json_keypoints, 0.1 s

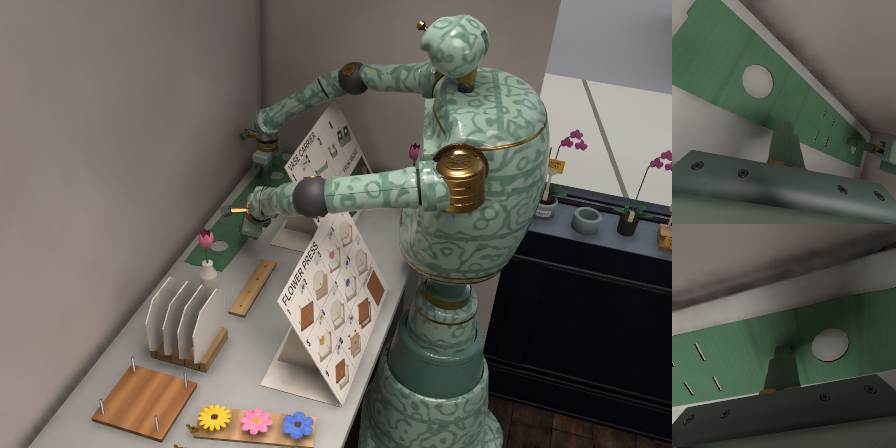R 563 -351 15, 2 0 -100, -22 -98 -1, 0. L 572 -51 52, 41 -47 -78, 1 -85 52, 0. Base. Camera 187 1600 1303, 6 -81 -59, -99 -11 4
{"right": {"points": [560.8, -350.8, 134.8, 565.0, -340.8, 14.9, 560.6, -360.3, 14.8]}, "left": {"points": [523.0, 5.4, 145.9, 572.1, -59.8, 57.4, 571.9, -42.8, 47.0]}, "base": [0.0, 0.0, 0.000]}

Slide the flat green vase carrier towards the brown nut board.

{"right": {"points": [560.7, -349.7, 129.3, 564.7, -339.6, 9.4, 560.3, -359.1, 9.3]}, "left": {"points": [524.4, 4.5, 145.3, 573.3, -60.8, 56.8, 573.1, -43.5, 46.2]}, "base": [0.0, -0.1, 0.000]}
